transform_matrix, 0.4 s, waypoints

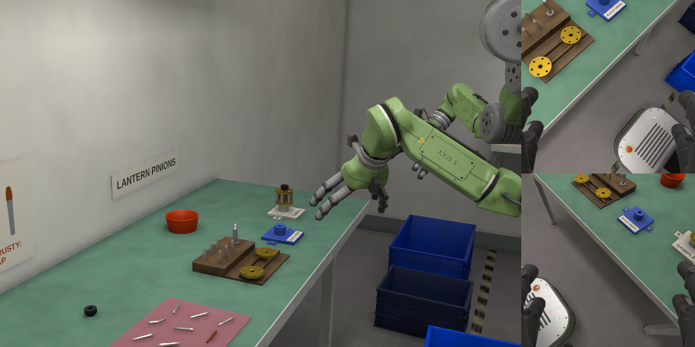R 320 -317 1017, 52 52 -68, 76 -64 8, 126, tips 18 -74 147, 18 74 147, -18 74 147, -18 -74 147. L 363 111 1016, 37 -43 -82, -75 -66 1, 126, tips 18 74 147, 18 -74 147, -18 -74 147, -18 74 147. Base. Camera 103 1261 1407, 36 -89 -27, -92 -38 2
right matrix: 0.391 0.762 0.516 0.320 0.559 -0.642 0.525 -0.317 0.731 0.083 -0.677 1.017; gripper: 0.126; thumb: 0.018 -0.074 0.147; index: 0.018 0.074 0.147; middle: -0.018 0.074 0.147; ring: -0.018 -0.074 0.147
left matrix: 0.548 -0.753 0.365 0.363 -0.614 -0.658 -0.435 0.111 0.568 0.014 -0.823 1.016; gripper: 0.126; thumb: 0.018 0.074 0.147; index: 0.018 -0.074 0.147; middle: -0.018 -0.074 0.147; ring: -0.018 0.074 0.147
base: 0.000 0.000 0.000

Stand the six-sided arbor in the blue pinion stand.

right matrix: 0.392 0.762 0.515 0.321 0.558 -0.642 0.526 -0.318 0.731 0.081 -0.677 1.016
left matrix: 0.548 -0.753 0.366 0.364 -0.614 -0.658 -0.435 0.110 0.568 0.014 -0.823 1.016
base: 0.061 -0.091 0.001
